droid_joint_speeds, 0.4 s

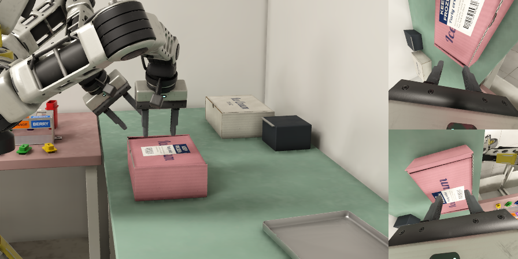R joints 127 38 -120 114 -58 55 -19, 399 -71 151, 5 35 -93, -99 16 0, 52. L joints 126 24 -115 140 70 -84 22, 373 105 140, 65 15 -75, -76 13 -64, 46. Torso joints 340. Base. Camera 31 -1383 519, 31 91 -26, 95 -33 0

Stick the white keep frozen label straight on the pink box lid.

[-0.11, 1.03, 0.08, 0.18, 0.15, 0.02, -0.75, 0.27, 0.17, 0.60, -0.10, -0.30, 0.50, 0.16, -1.10, 0.36, -0.002, 0.000, 0.000, 0.000]
